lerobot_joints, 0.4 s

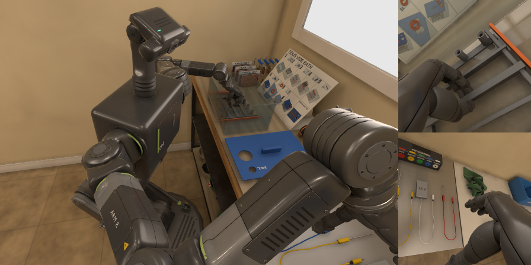R joints 108 41 -56 82 -112 103 -147, 568 -264 364, 0 0 -100, 100 0 0, 96, tips 15 -12 123, 21 106 124, 4 106 125, -13 107 122, -28 104 102. L joints 112 131 -108 126 64 -63 30, 237 549 33, -7 -6 -100, -87 -49 9, 7, tips 16 -35 124, 24 -58 125, 7 -58 125, -10 -43 55, -22 -42 50. Torso joints 219. Base. Camera 356 -492 719, -21 72 -66, 95 31 4
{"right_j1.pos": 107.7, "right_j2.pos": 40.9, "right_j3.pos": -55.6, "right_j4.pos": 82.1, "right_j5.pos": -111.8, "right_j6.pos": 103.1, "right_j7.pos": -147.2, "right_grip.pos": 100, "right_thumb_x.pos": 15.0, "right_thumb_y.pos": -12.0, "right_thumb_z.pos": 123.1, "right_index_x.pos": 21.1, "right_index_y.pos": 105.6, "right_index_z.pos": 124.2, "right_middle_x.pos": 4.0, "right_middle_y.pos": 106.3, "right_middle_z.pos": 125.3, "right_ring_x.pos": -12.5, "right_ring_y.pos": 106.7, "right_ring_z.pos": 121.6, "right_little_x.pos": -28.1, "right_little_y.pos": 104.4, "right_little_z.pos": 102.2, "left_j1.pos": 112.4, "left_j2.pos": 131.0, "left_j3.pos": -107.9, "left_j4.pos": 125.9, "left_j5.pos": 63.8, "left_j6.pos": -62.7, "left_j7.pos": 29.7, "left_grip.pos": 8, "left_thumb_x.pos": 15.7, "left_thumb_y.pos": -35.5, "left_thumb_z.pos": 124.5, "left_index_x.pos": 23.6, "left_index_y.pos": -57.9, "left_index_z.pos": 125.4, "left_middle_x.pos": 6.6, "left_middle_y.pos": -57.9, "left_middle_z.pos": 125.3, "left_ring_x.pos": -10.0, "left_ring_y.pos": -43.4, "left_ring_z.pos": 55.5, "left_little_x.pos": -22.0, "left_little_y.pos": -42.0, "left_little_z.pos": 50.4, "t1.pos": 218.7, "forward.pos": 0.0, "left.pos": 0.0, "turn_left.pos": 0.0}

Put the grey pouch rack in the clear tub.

{"right_j1.pos": 107.8, "right_j2.pos": 41.0, "right_j3.pos": -55.6, "right_j4.pos": 82.1, "right_j5.pos": -111.8, "right_j6.pos": 103.1, "right_j7.pos": -147.2, "right_grip.pos": 100, "right_thumb_x.pos": 14.9, "right_thumb_y.pos": -12.0, "right_thumb_z.pos": 123.1, "right_index_x.pos": 21.1, "right_index_y.pos": 105.6, "right_index_z.pos": 124.2, "right_middle_x.pos": 3.9, "right_middle_y.pos": 106.3, "right_middle_z.pos": 125.3, "right_ring_x.pos": -12.6, "right_ring_y.pos": 106.7, "right_ring_z.pos": 121.6, "right_little_x.pos": -28.2, "right_little_y.pos": 104.3, "right_little_z.pos": 102.2, "left_j1.pos": 112.1, "left_j2.pos": 131.0, "left_j3.pos": -106.6, "left_j4.pos": 126.3, "left_j5.pos": 64.6, "left_j6.pos": -63.4, "left_j7.pos": 29.7, "left_grip.pos": 7, "left_thumb_x.pos": 15.2, "left_thumb_y.pos": -34.9, "left_thumb_z.pos": 124.5, "left_index_x.pos": 23.6, "left_index_y.pos": -58.4, "left_index_z.pos": 125.9, "left_middle_x.pos": 6.6, "left_middle_y.pos": -57.9, "left_middle_z.pos": 125.3, "left_ring_x.pos": -10.1, "left_ring_y.pos": -43.6, "left_ring_z.pos": 55.4, "left_little_x.pos": -21.3, "left_little_y.pos": -41.2, "left_little_z.pos": 51.1, "t1.pos": 218.6, "forward.pos": 0.0, "left.pos": 0.0, "turn_left.pos": 0.0}
